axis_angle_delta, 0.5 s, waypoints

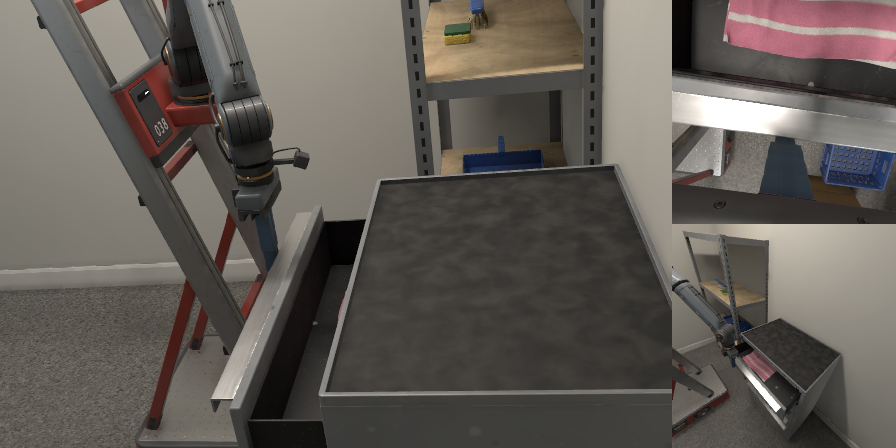R 311 -578 908, 0 1 -100, -1 -100 -1, 0. Camera 713 -1792 1570, -20 88 -43, 98 15 -14

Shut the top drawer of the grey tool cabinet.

position: 9.2 0.1 0.0; rotation: -0.37 -0.82 -0.43 0.3; gripper: 0.0
